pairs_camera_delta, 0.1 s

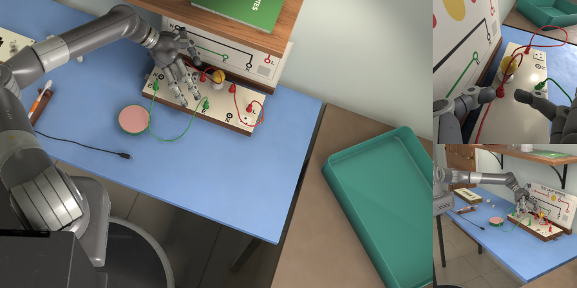R -56 -232 1557, 73 42 54, -11 85 -51, 29, tips 0 -27 158, 30 124 158, 0 25 160, -30 123 158. Base. Camera 1410, 11 -41 -90

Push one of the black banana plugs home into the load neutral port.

position x=-36 y=-3 z=-31 rotation rx=-0.3 ry=-1.1 rz=-0.9 grip=+1 thumb thumb_x=+0 thumb_y=-1 thumb_z=-1 index index_x=+0 index_y=+0 index_z=+0 middle middle_x=+0 middle_y=+1 middle_z=+0 ring ring_x=+0 ring_y=+2 ring_z=-2 | base forward=+0 left=+0 turn_left=+0.0
